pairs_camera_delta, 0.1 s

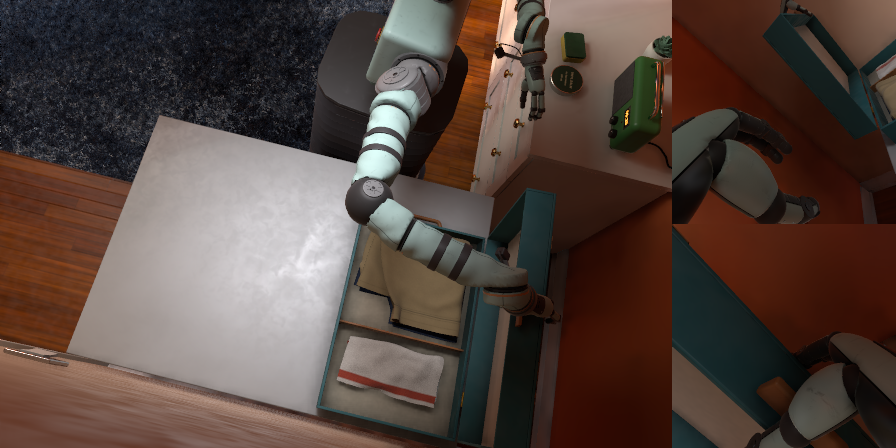R 392 179 1121, -2 33 94, 97 23 -6, 81, tips 13 -11 103, 17 84 106, 3 89 105. L 506 -299 1431, 2 73 69, -18 -67 72, 45, tips 13 -10 104, 18 -68 105, 3 -68 105. Base. Camera 1495, 7 -31 -95

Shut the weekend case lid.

R: position x=-15 y=-3 z=-1 rotation rx=+0.0 ry=+0.1 rz=+0.3 thumb thumb_x=+0 thumb_y=+0 thumb_z=+0 index index_x=+0 index_y=+3 index_z=-1 middle middle_x=+0 middle_y=+0 middle_z=+0 | L: position x=+0 y=+0 z=+0 grip=-1 thumb thumb_x=+0 thumb_y=+0 thumb_z=+0 index index_x=+0 index_y=-1 index_z=+0 middle middle_x=+0 middle_y=-1 middle_z=+0 | base forward=+0 left=+0 turn_left=+0.0
